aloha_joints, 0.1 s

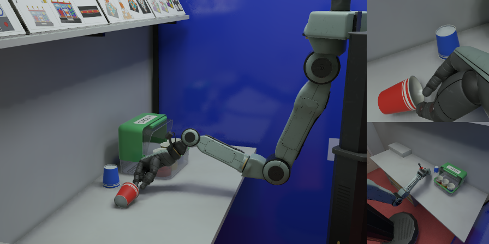R joints -33 13 99 22 -66 44, 528 445 56, -25 71 -66, 97 16 -19, 4, tips 20 39 149, 21 73 151, 8 52 90, -13 48 80. Torso joints 652. Base. Camera -827 1387 742, 74 -63 -26, -65 -76 1
[-0.576, 0.221, 1.722, 0.388, -1.152, 0.766, 0.04, 0.020, 0.039, 0.149, 0.021, 0.073, 0.151, 0.008, 0.052, 0.090, -0.013, 0.048, 0.080, 0.652, 0.000, 0.000, 0.000]

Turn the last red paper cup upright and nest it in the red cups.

[-0.616, 0.217, 1.704, 0.360, -1.118, 0.796, 0.00, 0.020, 0.045, 0.149, 0.022, 0.066, 0.151, 0.008, 0.052, 0.089, -0.013, 0.049, 0.080, 0.652, 0.000, 0.000, 0.000]
